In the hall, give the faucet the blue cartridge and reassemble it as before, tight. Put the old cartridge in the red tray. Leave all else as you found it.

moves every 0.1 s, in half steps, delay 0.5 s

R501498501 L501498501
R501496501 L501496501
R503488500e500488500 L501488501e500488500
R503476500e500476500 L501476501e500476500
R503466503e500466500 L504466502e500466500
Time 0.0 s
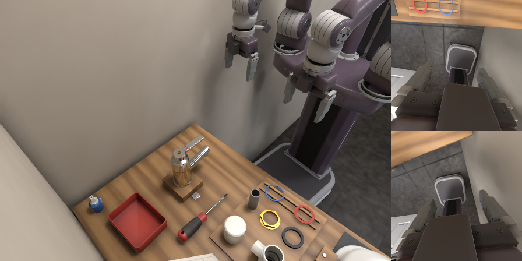C545 R534620442501600500439500579094e576526483 L572617387501600500440500580094e627526413

R503458503e501460501 L504458502e501460501
R501450501e503456503 L501448501e503456500
R501448501e503456503 L501448501e501456501
R501450501e501456501 L501452501e501456501
R503456500e500458500 L501456501e500458500
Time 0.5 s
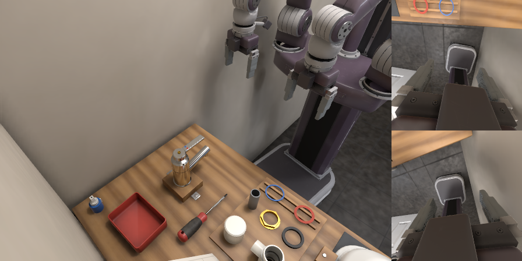C545 R534617442501600500439500579094e576524483 L572614387501600500440500580094e627523413

R503458500e500458500 L501458501e500458500
R501458501e500458500 L501458501e500458500
R501456501e500458500 L503456500e500458500
R501456501e500458500 L503456500e500458500
R501456501e500456500 L501458501e500458500
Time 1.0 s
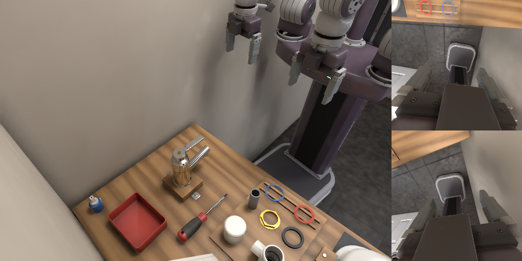C545 R534603442501600500439500579094e577512483 L572600387501600500440500580094e628512413

R501458501e500458500 L503458503e500460500
R503458500e500460500 L501458501e501460501
R503456500e500458500 L501456501e500458500
R503456503e500458500 L501456501e500458500
R503458503e500458500 L504456502e500458500
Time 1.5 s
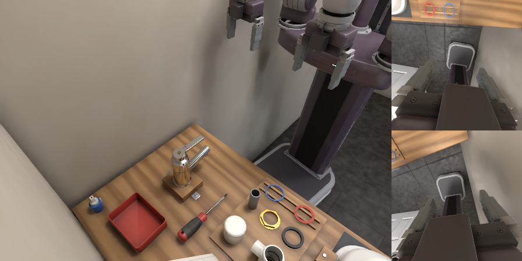C545 R534592442501600500439500579094e577500483 L572588387501600500440500580094e628500413

R501456501e500458500 L504456502e500458500
R501456501e499458499 L501458501e500460500
R503464500e497460497 L501466501e499464499
R503474500e496464496 L501474501e496466498
R501486501e497480497 L501484501e496478498
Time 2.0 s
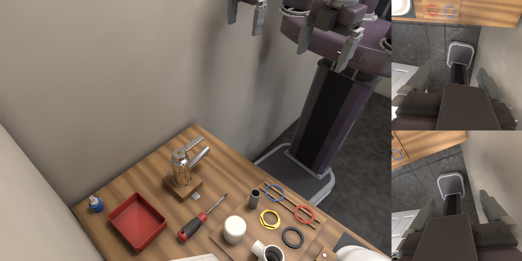C545 R534580442501600500439500579094e577488483 L572577387501600500440500580094e628488413

hold
hold
hold
hold
hold
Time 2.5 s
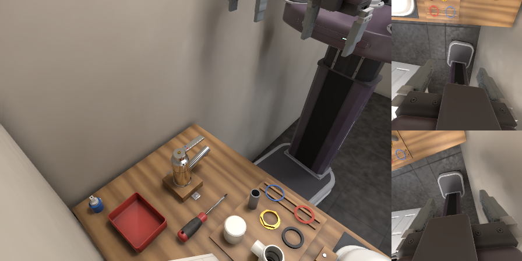C545 R534571442501600500439500579094e576477483 L572568387501600500440500580094e627477413

B502500501
B508500504
B517499508
R497500497 B526499512
B535499516
B543499519
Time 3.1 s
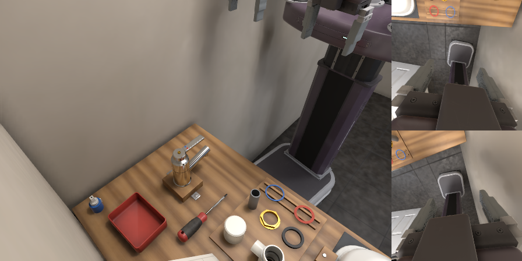C545 R534571442501600500439500579094e576476483 L572568387501600500440500580094e627476413

B550498522
B555498525
B558499527
B560499528
B562498528
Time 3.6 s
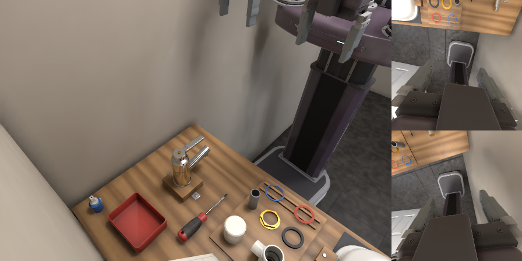C545 R525571431500600500436500577094e567476474 L566567377500600500436500577094e620476406

B562498528
B559499527
B555499525
B551499523
B545499520
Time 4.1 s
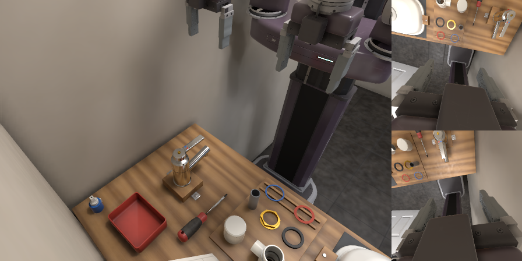C545 R504571400501600500428500570094e542476449 L549567351501600501429500570094e602476387

B537499517
B528499513
B520499509
B510499505
hold
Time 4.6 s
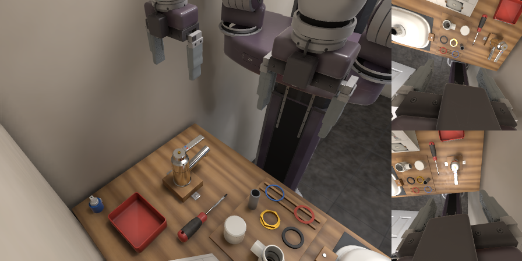C545 R486571369501600501422500562094e520476421 L537568325501600501422500563094e585476365

hold
hold
hold
hold
hold
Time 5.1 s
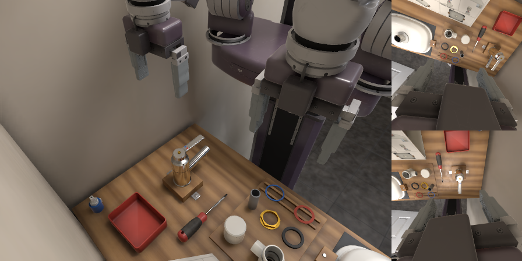C545 R481571356501600501420500560094e511476408 L532568314501600501420500560094e579476355

hold
hold
hold
hold
R516538482500498500460 L487496510497534503466
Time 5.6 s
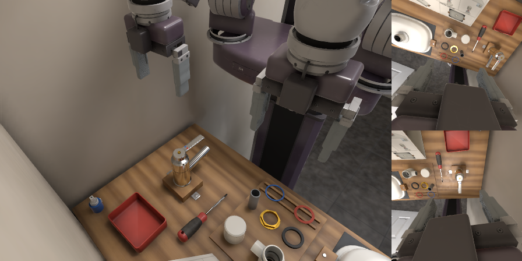C545 R481571357501600501420500560094e510476408 L533568315501600501420500560094e578476354

R529576464500498500460 L474492516493568507500
R526592464500500500460 L470490518490576507500
R522598471499502501482 L470488520490578507500
R520600478497506500500 L471488522490578507500
R520600481497506500500 L473490520490572504500
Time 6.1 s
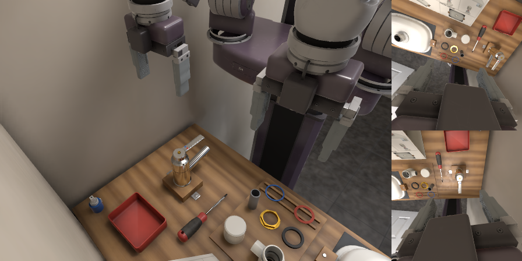C545 R482572357500600500420500559094e510476408 L533567315500600500422500563094e578476355

R519602479497506500500 L483494514494544503500
R518602481497506500500 L496498504499514501500
R518602481499508501500
R518600481499508501500
R518600481496506501500
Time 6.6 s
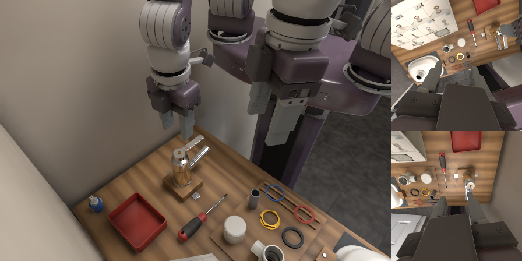C545 R488599348501600501421500561044e506486390 L524565320492599494485505599060e579475358

R518602481496506501500
R519600479497508500500
R520600478497506500500
R522600471497504500500
R523590472497504500500
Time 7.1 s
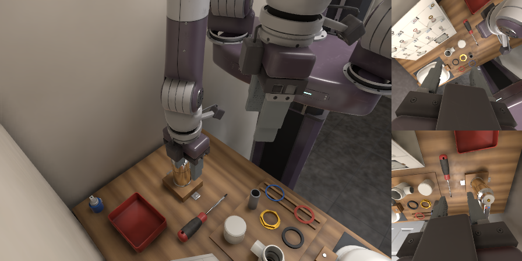C545 R492627342500600502425499566044e503505372 L522565321490599494498506600060e579475359

R516552482
R506516495
hold
hold
L500498503
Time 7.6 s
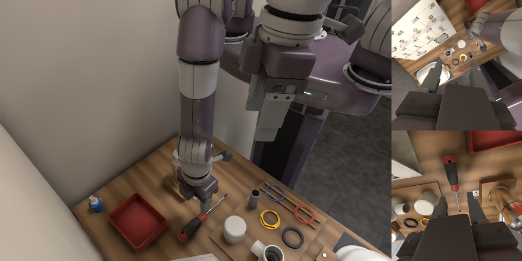C545 R498655336500600501429499570044e504530359 L522565321490599494498506600060e579475359

hold
hold
L501498504
R501498501
hold
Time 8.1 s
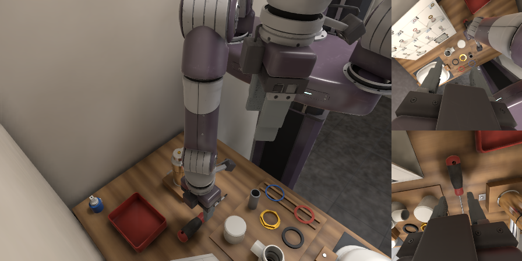C545 R499660334500600500429500571044e505536357 L522565321490599494498506600060e579475359

hold
hold
R489534497500500500508
R480568494
R486568497
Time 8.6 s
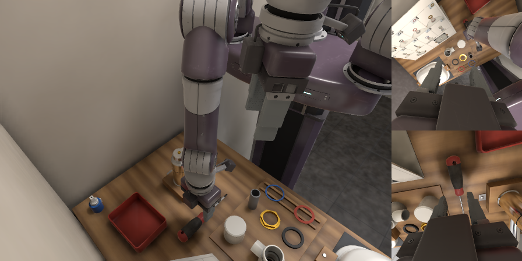C545 R499660334500600500429500571044e505536357 L522564321490599494498506600060e580475359

R494552500
R500538503
R503526503
R501512501
R500504503
hold
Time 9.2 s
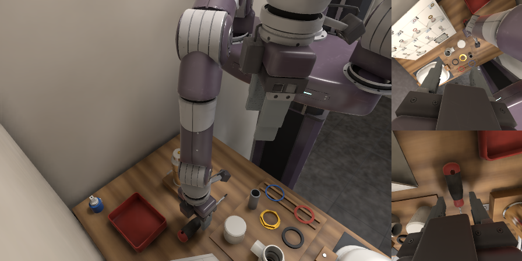C545 R496671333500600500429500571052e503547355 L522565321490599494498506600060e579475359

hold
R501500501500500500460
R501500501500500500460
R501500501500500500462
hold
R501494501
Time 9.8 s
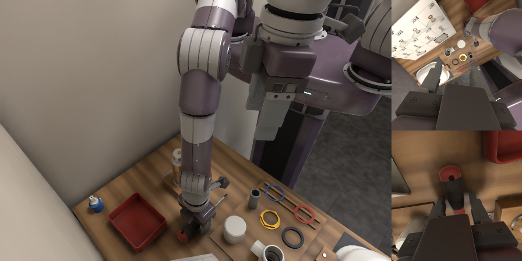C545 R496677333500600500429500571052e503554355 L522564321490599494498506600060e579475359

R501484501
R500468500
R500454503
R500458503
R501478501500500500500
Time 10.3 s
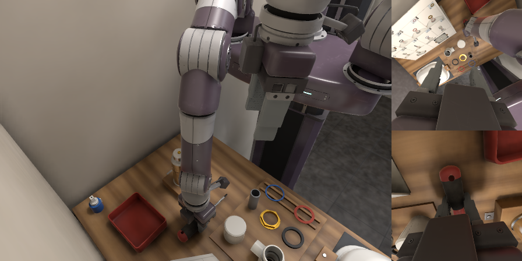C545 R496677333500600501429500571031e503554355 L522565321490599494498506600060e579475359

hold
hold
hold
R510454493483490505500
R522412485466482510500
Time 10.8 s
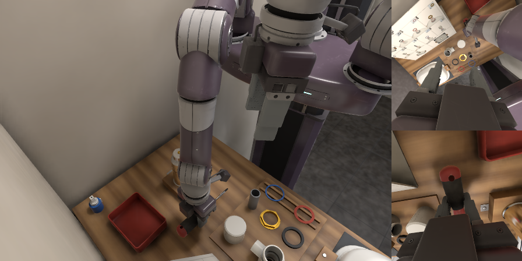C545 R496669333500600500429500571031e503546355 L522564321490599494498506600060e580475359

R529400487459478512500e526406522 Le499502499
R532404484454474516500e529418522 Le500502497
R532408481453474517500
R530408480453476514500
R532406481451476516500
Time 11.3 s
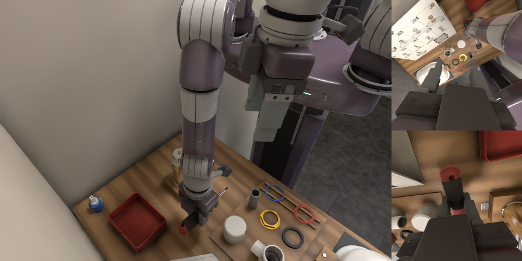C545 R497662331497600490426504567031e504541356 L522565321490599494498506600060e580475359

R533406483450476517500
R533408483450476517500
R534408481450478517500
R536406483450480517500
R534404484450480517500
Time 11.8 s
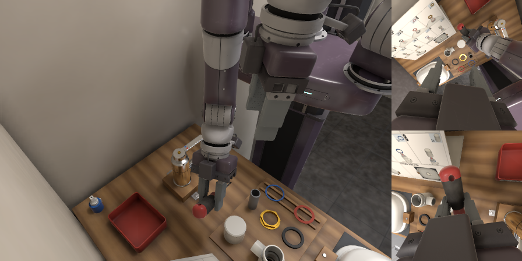C545 R505636326491585448411517543031e512519364 L522565321490599494498506600060e579475359

R534404487449482518500
R533402488449484518500
R534402490449486518500
R533410491451488516500
R520444495469492510500
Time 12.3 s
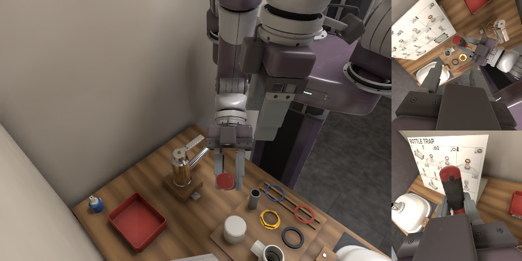C545 R514610321494551414402514515031e518512371 L522564321490599494498506600060e579475359

R507480499
R503496500497500500500
hold
hold
hold
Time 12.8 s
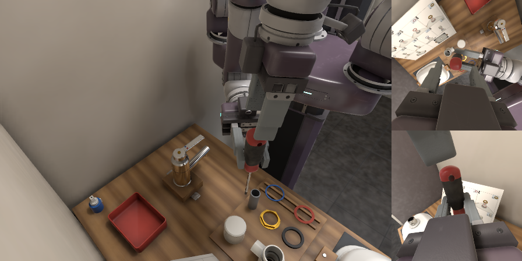C545 R523585318501508400400501499031e522512375 L522564321490599494498506600060e579475359

hold
hold
R501498504
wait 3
L503536500506500489500
L506572497512500481500
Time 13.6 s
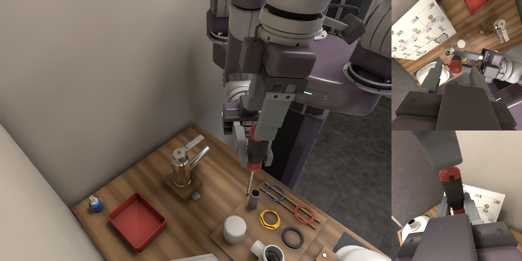C545 R523584318502506400400500498031e523512375 L522564321490599494498506600060e579475359

L503570497509500486500
L500548500
L503524503
hold
hold
L500498503500500500460
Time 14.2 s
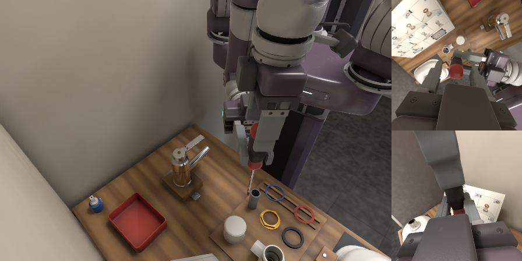C545 R524584318501506400400500499031e523512375 L523573321498600498498502600060e573478355

L499500501500500500460
L499500501500500500460
R500496503 L501498501
hold
hold
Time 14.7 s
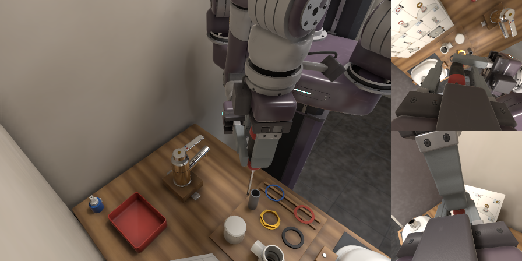C545 R524584318502506400400500498031e523512375 L523579321500600499498501600060e570480352

hold
hold
R500498503500500500525
hold
hold
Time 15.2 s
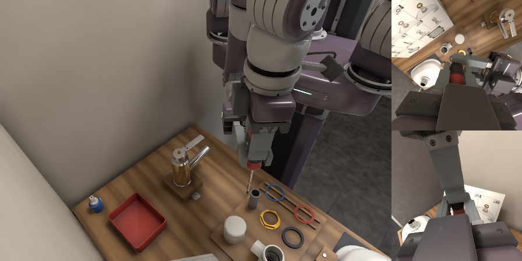C545 R523584318502506400400500498031e523512375 L523579321500600500498500600029e570480352

hold
L501498499
L502496482
L502494462
L501494452
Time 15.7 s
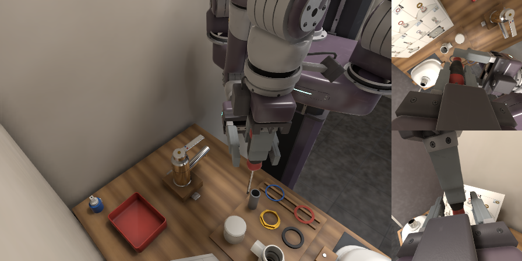C545 R523584318502506400400500498056e523512375 L523579321500600500498500600029e570480352

R494502503501502499500 L501494455
R461522514513512488500 L502494473
R424542525526524475500
R406546526533530468500
R406542523536534468500
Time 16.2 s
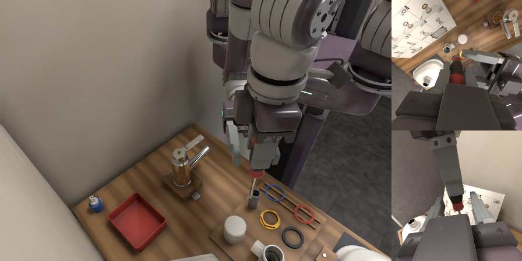C545 R523584318502506400400500498056e523512375 L523579315500600500498500600029e569481350

R407534524538536467500
R411524529536538466500 L498500507500506500500
R414518534536540466500 L481500532500532500500
R415514539536540466500 L461502561500562500500
R415512547535542464500 L451504574500574500500
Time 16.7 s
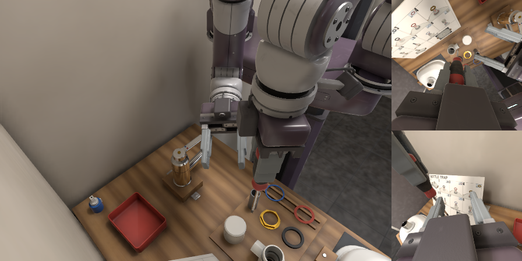C545 R507593322487527405403517518056e516510376 L523578310500600500498500600029e568482347

R415512550534546463500 L450508575500576500500
R417512549534548463500 L451512574500578500500
R417512546534550463500 L451514574501578501500
R417510546532552464500 L451516574501578501500
R418510544532552464500 L453516572500576500500
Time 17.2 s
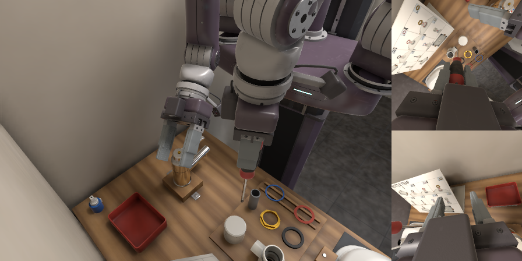C545 R483600331471563428426534559056e506497385 L518579318500600500530500595029e566482350

R418508547532552461500 L453518575500578500500
R415508553531554463500 L451520576501578501500
R416506551532554464500 L450520575501576501500
R425506546531550468500 L450520575500576500500
R455502528520530481500 L451520576500578500500
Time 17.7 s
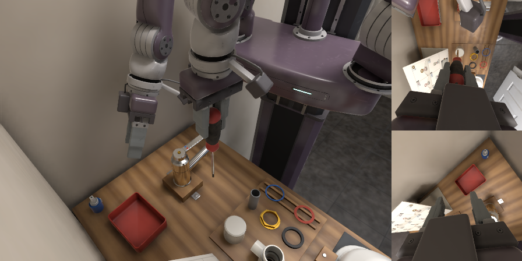C545 R460603343474590465475529592056e496491391 L504583338500600500586500550029e558485356

L456520572501572501500
R504496502501502501500 L476510545501544501500
L495500515
hold
L503498497501500501500
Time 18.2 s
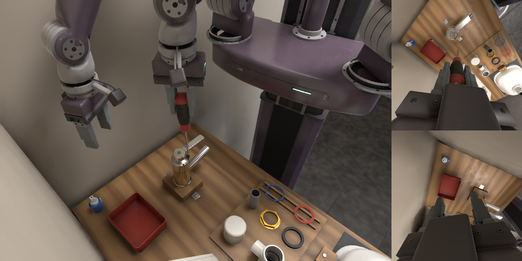C545 R438606356499600499526502596056e479499389 L489590359501600499598499479029e547491365

hold
L501498501
hold
hold
L506498500
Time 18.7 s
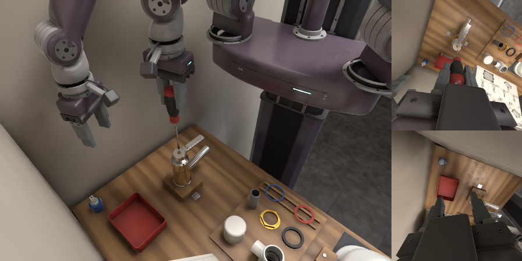C545 R438606356500600500528500596056e477500389 L485592367500600500588500453029e542495369

R506496497 L507498499
hold
R503498500
hold
hold
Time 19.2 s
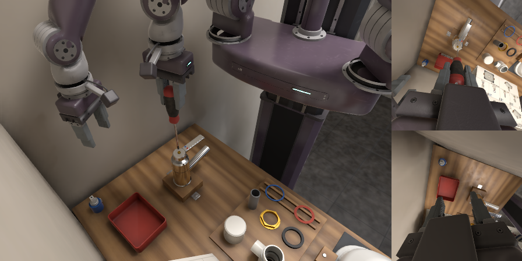C545 R438606356500600500528500596056e477500389 L484592367500600500588500453029e542495369

L505506509500540500500
L510514513499580501500
L510518507499594501500
L508516500500588500500
L507516499500554500500
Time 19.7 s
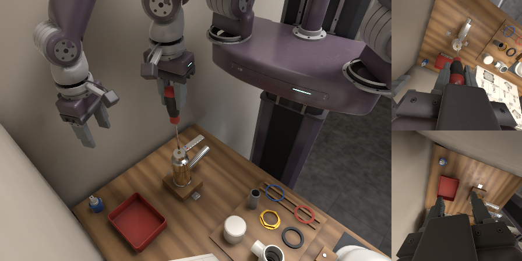C545 R438606356500600500528500596056e477500389 L485592367500600500588500453029e543495369

L504512499
L503510500
L504514502
L504516502
hold
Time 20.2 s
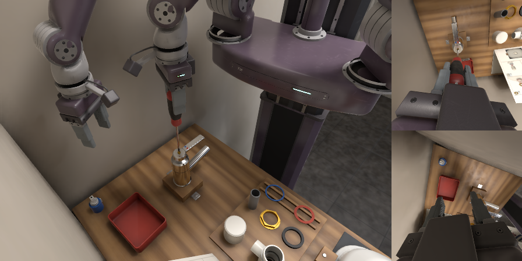C545 R438606356500600500528500596056e477500389 L486596368500600500538500407029e542496370

hold
L499512501501450499500
L496510501503402500500
L496508501501386501500
L496506501501384501500
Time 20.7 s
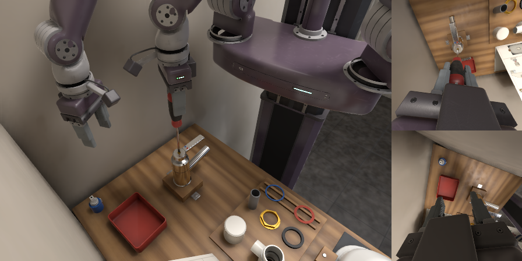C545 R439606356500600500528500596056e477500389 L486597368499600499535499406029e541497370

L496506501501384501500
L496506498501384501500
L496506496503384503500
L497506494503382503500
L499506493501384501500
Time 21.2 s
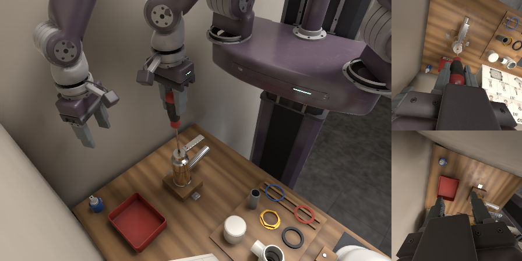C545 R438606356500600500528500596056e477501389 L485597368500600499587499450029e540498370

L500506494501384501500
L502506493500384503500
L504506493500384503500
L506506492500382503500
L507506493501382501500
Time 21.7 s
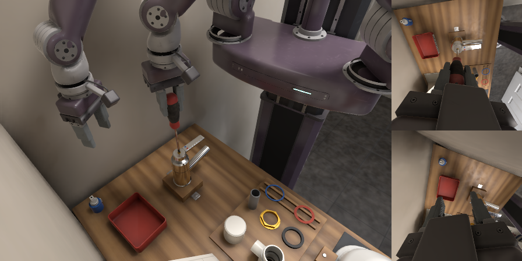C545 R438606356500600500528500596056e477500389 L483597367501600500584500555029e539499369

L509506495501384501500
L510506496500384500500
L511506497500382500500
L513506499500384500500
L513506502500384500500
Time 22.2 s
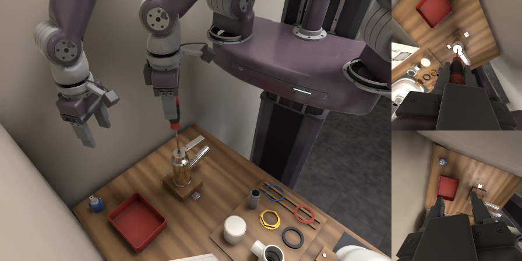C545 R438606356500600500528500596056e477500389 L483597365500600500489500599029e539499368

L513506502500384500500
L511506503500384500500
L511506506500384500500
L510506507500382500500
Re500502500 L507506507503382500500e494496503
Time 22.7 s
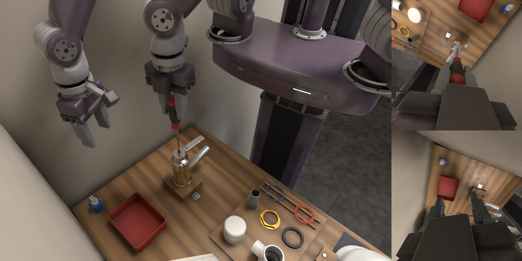C545 R438606356500600500528500596056e477500389 L485597364500600500406500535029e541498368

L505506509503384500500
L504506510503392500500
L504506507503432500500
L503506503
hold
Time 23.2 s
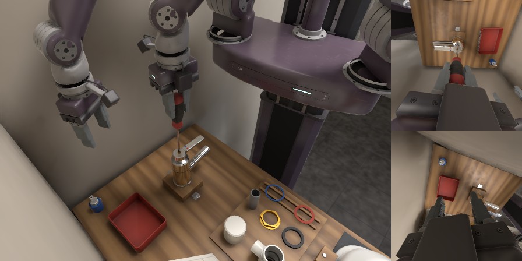C545 R438606356500600500528500596056e477500389 L487597366500600499426499432029e542497368

hold
L504492502
L504480502500506500500
L504478499500548500500
L504490496500592500500
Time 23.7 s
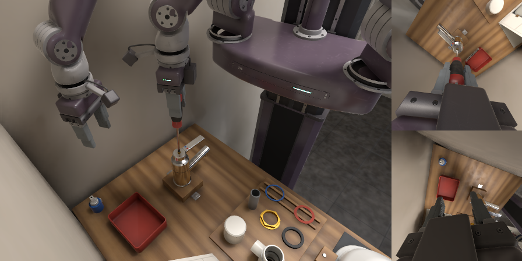C545 R438606356500600500528500596056e477501389 L487597367500600499480499402029e541496369

L504496493500612500500
L503498492499614499500
L499498493499614499500
L497498494500616500500
L496498496500616500500
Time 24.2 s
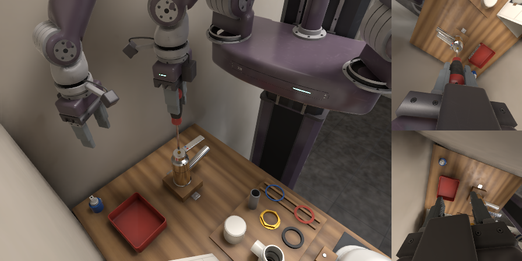C545 R438606356500600500528500596056e477500389 L487594366500600500455500411029e543495369

L497498497500614500500
L496498498500616500500
L494498500499616501500
L494498503499616501500
L496498504499616499500
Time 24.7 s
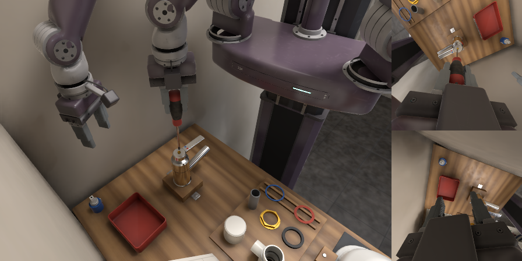C545 R438606356500600500528500596056e477500389 L486594364500600500400500500029e542495368

L497498506499616499500
L498498507500616500500
L500498508500616500500
L503498509499614501500
L505498509499616501500
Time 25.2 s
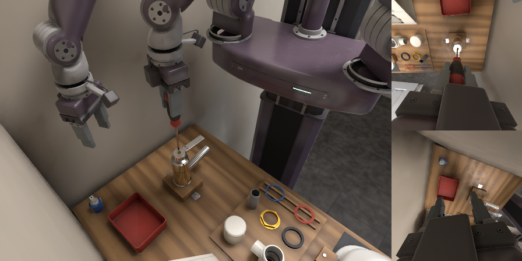C545 R438606356500600500528500596056e477500389 L484594364500600500456500590029e541496368

L505498509500616500500
L507498507499614499500
L508498506499608499500
L506498503500566500500
L504498502501522501500
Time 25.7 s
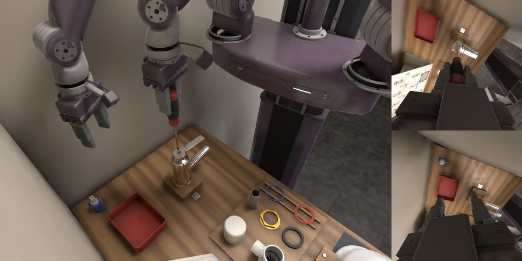C545 R438606356500600500528500596056e477500389 L483594366500600500561500579029e540497369

hold
hold
L506502500499528501500
L510508499499552501500
L508514500500536500500
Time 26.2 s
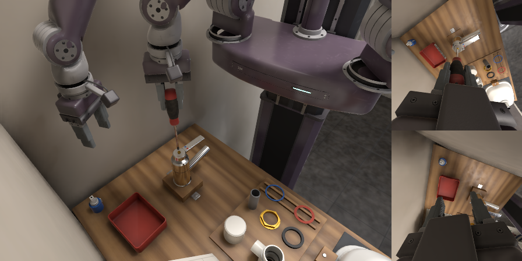C545 R438606356500600500528500596056e477500389 L484594368500600500600500506029e541497370

L506514500500504500500
L501508499500454500500
L499504499500410500500
L497504497500390500500
L499504496500388500500
